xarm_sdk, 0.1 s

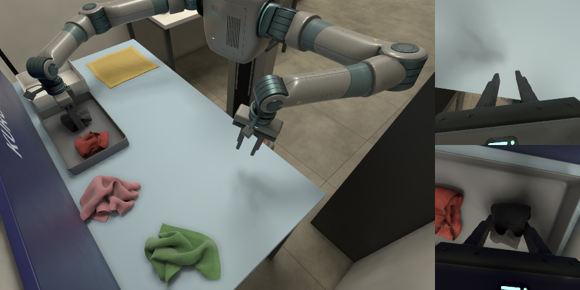R 760 -297 22, 0 0 -100, -17 -99 0, 71. L 504 380 132, -3 -17 -98, 26 -95 16, 40. Base. Camera 944 610 765, -48 -39 -79, -63 78 0
right.set_servo_cartesian([759.6, -296.9, 21.8, 179.8, 0.0, -9.9])
right.set_gripper_position(468)
left.set_servo_cartesian([503.6, 380.3, 132.3, 170.8, 4.0, 14.8])
left.set_gripper_position(267)
base.move(0.0, 0.0, 0.0)

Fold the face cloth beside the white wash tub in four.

right.set_servo_cartesian([759.9, -297.0, 23.2, 179.9, 0.0, -9.9])
right.set_gripper_position(528)
left.set_servo_cartesian([503.6, 380.2, 132.3, 170.8, 4.0, 14.8])
base.move(0.0, 0.2, 0.0)
